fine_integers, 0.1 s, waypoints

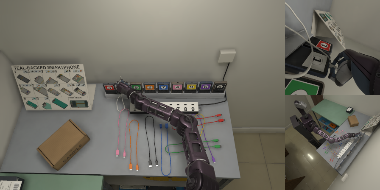R 582 -630 163, 35 -89 -30, 93 29 22, 0, tips 13 35 89, 15 55 92, 6 38 52, -8 37 46, -19 36 42. Base. Camera 160 25 1240, 23 -47 -85, -95 -31 -8
58180,-62958,16254,12614,14560,-6632,0,1304,3459,8912,1487,5519,9197,555,3822,5184,-847,3686,4647,-1891,3579,4238,0,0,0

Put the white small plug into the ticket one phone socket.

58085,-62955,16368,12619,14548,-6630,0,1604,4459,8212,1887,3219,8097,554,3894,5077,-844,3681,4655,-1811,3529,4219,6,-2,4
